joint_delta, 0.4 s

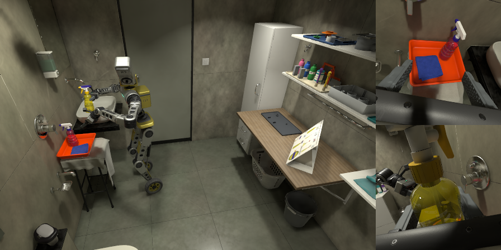R joints 22 63 -23 134 -76 14 -29, 412 -102 1178, 51 85 10, 86 -51 -1, 60. L joints 93 72 -88 128 -106 44 33, 462 162 1096, 60 -51 -61, -57 -81 12, 90. Torso joints 447. Base. Camera 365 1821 2003, -38 -75 -54, -89 45 0

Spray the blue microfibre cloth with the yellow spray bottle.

R506504490502491495512491 L497501499499504494496500 B500500500
